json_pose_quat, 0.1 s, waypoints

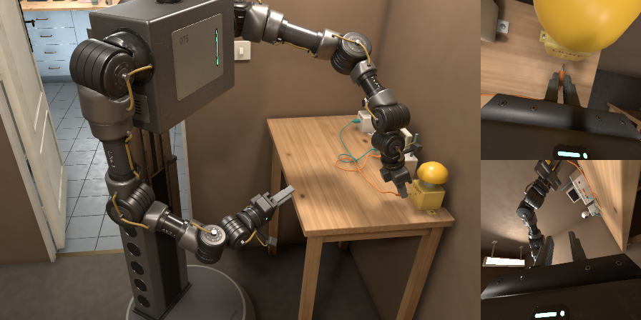R 366 78 118, 38 91 18, -31 31 -90, 30. L 652 345 52, 34 23 -91, 57 -82 0, 10. Base. Camera 721 -839 849, -41 74 -53, 87 49 0
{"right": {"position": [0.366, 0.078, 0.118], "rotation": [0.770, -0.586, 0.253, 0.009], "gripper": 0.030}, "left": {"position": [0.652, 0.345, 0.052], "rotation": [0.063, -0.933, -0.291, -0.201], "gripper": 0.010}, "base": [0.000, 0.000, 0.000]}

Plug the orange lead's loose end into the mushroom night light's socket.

{"right": {"position": [0.366, 0.078, 0.119], "rotation": [0.771, -0.585, 0.250, 0.006]}, "left": {"position": [0.670, 0.358, 0.052], "rotation": [0.063, -0.931, -0.296, -0.202], "gripper": 0.000}}
